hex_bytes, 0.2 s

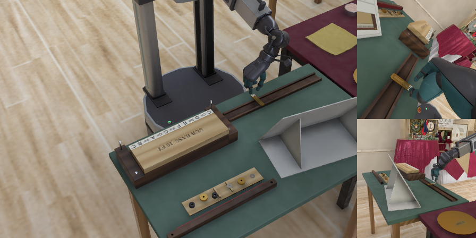R 225 1280 1415, -1 100 0, -88 0 -48, 5, tips 15 30 122, 16 65 122, 6 37 87, -8 31 79, -18 32 71. Base. Camera 1334, -5 71 70, 100 7 0

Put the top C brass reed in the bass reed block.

8E082C8BE8007FC813F0D800800800800800800800800800800800800800800800800800800
